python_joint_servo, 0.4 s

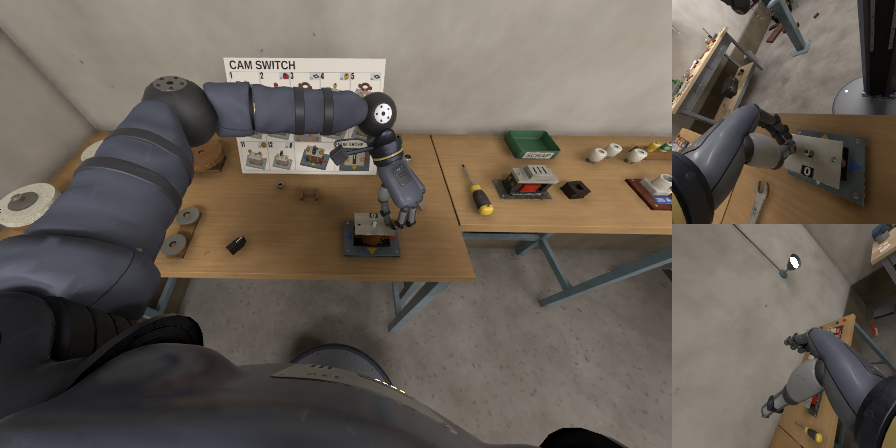R joints -34 58 93 141 70 -67 115, 357 -445 1327, 90 43 -4, 43 -90 0, 96, tips 15 -12 123, 21 106 124, 4 106 125, -13 107 122, -28 104 102. L joints 90 20 -98 87 126 -66 -71, 449 -29 954, 0 0 -100, 62 79 0, 0, tips 24 -45 120, 23 -60 124, 6 -61 125, -10 -42 58, -22 -41 52. Torso joints 695. Head 14 56. Camera 119 16 1394, 54 13 -83, 24 -97 0
right.servo_j([-0.585, 1.013, 1.631, 2.459, 1.222, -1.172, 2.014])
right.gripper.move(0.096)
right.move_thumb(0.015, -0.012, 0.123)
right.move_index(0.021, 0.106, 0.124)
right.move_middle(0.004, 0.106, 0.125)
right.move_ring(-0.013, 0.107, 0.122)
right.move_little(-0.028, 0.104, 0.102)
left.servo_j([1.573, 0.346, -1.714, 1.515, 2.191, -1.160, -1.238])
left.gripper.move(0.000)
left.move_thumb(0.024, -0.045, 0.120)
left.move_index(0.023, -0.060, 0.124)
left.move_middle(0.006, -0.061, 0.125)
left.move_ring(-0.010, -0.042, 0.058)
left.move_little(-0.022, -0.041, 0.052)
torso.move(0.695)
head.move(0.242, 0.978)

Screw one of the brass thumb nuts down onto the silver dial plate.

right.servo_j([-0.584, 1.012, 1.633, 2.460, 1.224, -1.173, 2.013])
left.servo_j([1.601, 0.374, -1.738, 1.562, 2.187, -1.085, -1.145])
left.gripper.move(0.030)
left.move_thumb(0.015, -0.024, 0.124)
left.move_index(0.023, -0.068, 0.125)
left.move_middle(0.006, -0.069, 0.125)
left.move_ring(-0.010, -0.041, 0.065)
left.move_little(-0.021, -0.040, 0.059)
head.move(0.240, 0.978)
